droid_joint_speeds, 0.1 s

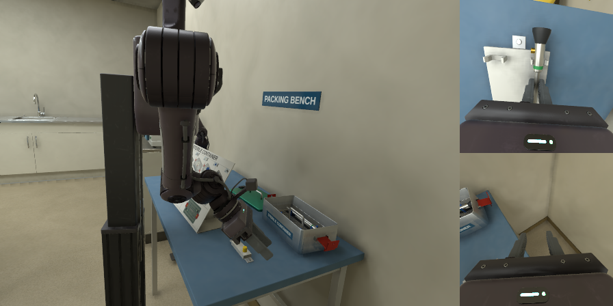R joints 35 88 -124 134 65 -40 -119, 289 -355 159, 70 -21 -68, -28 -96 0, 41. L joints 66 93 -129 80 -20 9 9, 226 625 28, 12 3 -99, 96 25 13, 9. Torso joints 916. Base. Camera 84 -856 506, 19 96 -22, 98 -18 6

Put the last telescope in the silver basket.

[0.00, 0.00, 0.00, 0.00, 0.00, 0.00, 0.00, 0.63, 0.09, 0.25, 0.23, 0.18, -0.32, -0.06, -0.19, 1.00, 0.000, 0.000, 0.000, 0.00]
